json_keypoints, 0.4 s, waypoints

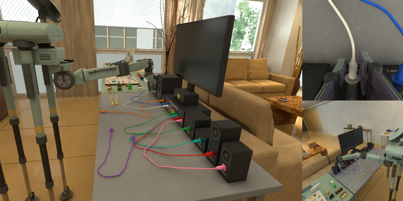R 850 375 55, 17 1 -98, -2 100 0, 22. Base. Camera 472 -1157 487, 23 92 -32, 97 -23 4
{"arm": {"points": [828.7, 374.0, 173.3, 850.1, 353.9, 55.2, 849.1, 395.4, 55.2]}, "base": [0.0, 0.0, 0.000]}

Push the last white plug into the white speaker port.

{"arm": {"points": [816.1, 374.9, 173.2, 836.0, 354.8, 54.7, 835.0, 396.4, 54.8]}}
